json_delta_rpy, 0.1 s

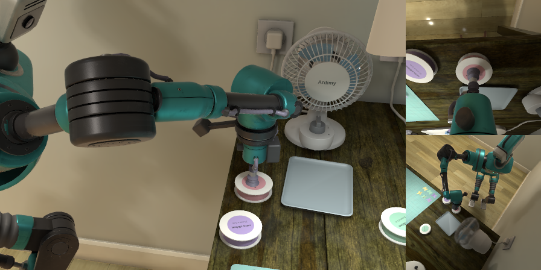R 520 -269 20, 0 0 -100, 31 95 0, 0. Camera 240 -829 521, 27 80 -54, 95 -32 -1

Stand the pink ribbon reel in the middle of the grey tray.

{"arm": {"position": {"x": 1.4, "y": -0.5, "z": 9.7}}}
